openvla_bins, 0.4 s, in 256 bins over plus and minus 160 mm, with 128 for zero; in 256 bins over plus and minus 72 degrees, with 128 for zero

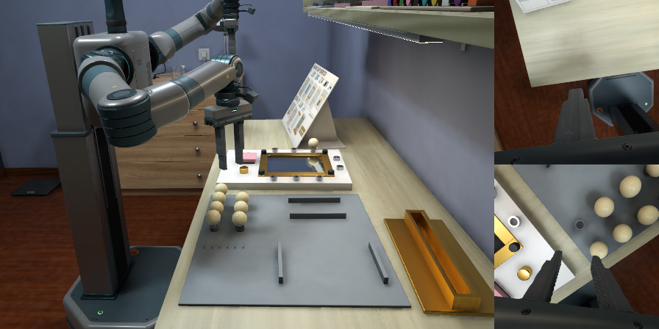R -44 -6 1155, 4 93 36, -76 26 -60, 47. L -59 -429 1710, 3 93 35, -5 36 -93, 0. Base. Camera 512, -3 -93 -36

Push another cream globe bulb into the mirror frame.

116 149 122 128 128 128 93 128 128 128 128 128 128 0 128 128 128
